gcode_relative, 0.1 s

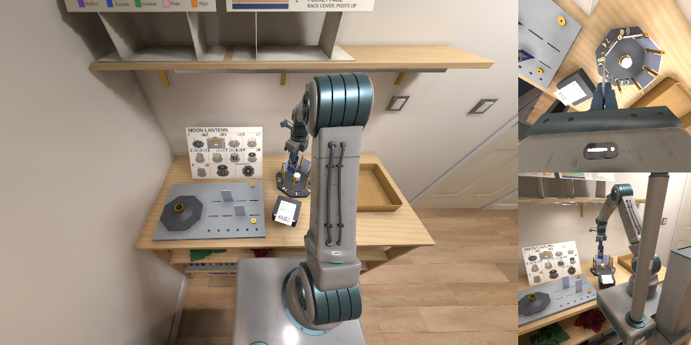R 580 -17 249, 1 1 -100, 70 -71 0, 2. Base. Head -1 49. Camera 2 149 812, 66 -1 -75, -1 -100 0

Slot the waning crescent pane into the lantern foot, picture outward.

G91 G1 X-0.3 Y0.5 Z-5.1 A0.0 B0.2 C0.0 S0.0
